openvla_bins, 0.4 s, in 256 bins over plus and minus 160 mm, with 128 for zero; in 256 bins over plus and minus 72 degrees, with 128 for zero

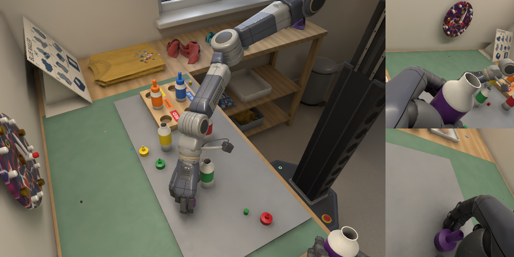R -6 215 778, 2 70 71, -23 70 -68, 42, tips 15 18 124, 23 76 126, 6 75 126, -10 41 66, -21 39 60. L 236 206 454, -10 -27 96, 99 -9 7, 19, tips 15 -27 123, 24 -58 124, 6 -63 124, -10 -43 56, -22 -42 51. Base. Camera 731, -1 -70 -71

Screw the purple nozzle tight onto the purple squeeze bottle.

128 129 129 128 128 128 88 128 132 128 128 124 128 128 124 128 128 128 128 128 128 128 128 128 128 128 128 128 10 128 128 128 128 128 128 128 128 128 128 128 128 128 128 128 128 128 128
